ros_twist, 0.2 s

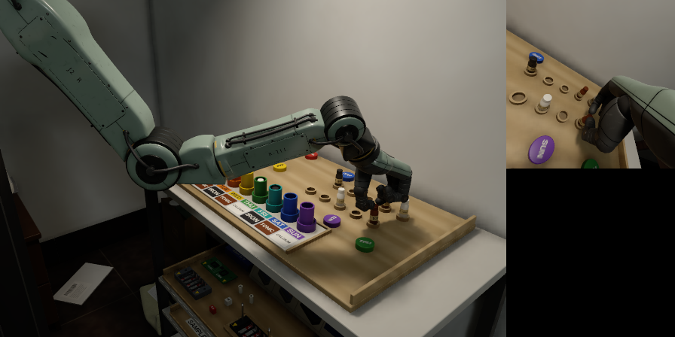R 744 69 59, 5 2 -100, 88 48 5, 1, tips 22 40 129, 25 67 131, 8 53 88, -13 48 78. Base. Camera 485 -733 528, -1 90 -43, 100 1 0

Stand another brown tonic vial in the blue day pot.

twist: {linear: {x: 0.000, y: 0.000, z: 0.011}, angular: {x: 0.00, y: 0.00, z: 0.00}}
gripper: {position: 0.000}
thumb: {thumb_x: 0.000, thumb_y: 0.015, thumb_z: -0.002}
index: {index_x: 0.000, index_y: -0.010, index_z: 0.000}
middle: {middle_x: 0.000, middle_y: 0.000, middle_z: -0.005}
ring: {ring_x: 0.000, ring_y: 0.000, ring_z: -0.012}
cmd_vel: {linear: {x: 0.000, y: 0.000}, angular: {z: 0.00}}
